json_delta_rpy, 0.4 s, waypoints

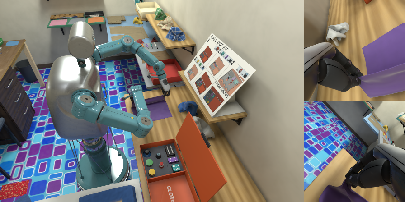R 332 95 98, 1 12 -99, -3 99 12, 0, tips 16 46 124, 21 53 126, 4 45 123. L 575 94 97, 1 12 -99, -39 91 11, 0, tips 11 -44 123, 21 -48 125, 2 -49 127. Base. Camera 234 -949 1012, 17 73 -66, 97 -23 0

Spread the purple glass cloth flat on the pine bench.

{"right": {"position": {"x": 3.2, "y": -44.1, "z": -11.6}, "rotation": {"roll": 6.5, "pitch": 0.4, "yaw": 0.0}, "thumb": {"thumb_x": 2.8, "thumb_y": 26.7, "thumb_z": -13.3}, "index": {"index_x": -2.4, "index_y": -21.6, "index_z": -10.2}, "middle": {"middle_x": 1.0, "middle_y": -4.8, "middle_z": -2.7}}, "left": {"position": {"x": 2.7, "y": -43.3, "z": -11.4}, "rotation": {"roll": 5.5, "pitch": -0.3, "yaw": 1.6}, "thumb": {"thumb_x": 7.8, "thumb_y": -25.4, "thumb_z": -12.8}, "index": {"index_x": -2.4, "index_y": 18.6, "index_z": -10.0}, "middle": {"middle_x": 3.1, "middle_y": 11.7, "middle_z": -8.0}}, "base": {"forward": 0.0, "left": -0.1, "turn_left": 0.0}}
